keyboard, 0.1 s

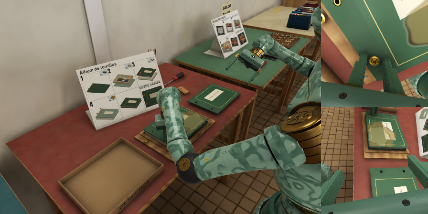R 358 526 1011, -69 55 -48, -71 -37 59, 110. L 17 679 736, 1 100 0, 99 -1 11, 26. Base. Camera 1554, -2 57 82, 100 3 0

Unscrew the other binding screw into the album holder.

L> e9
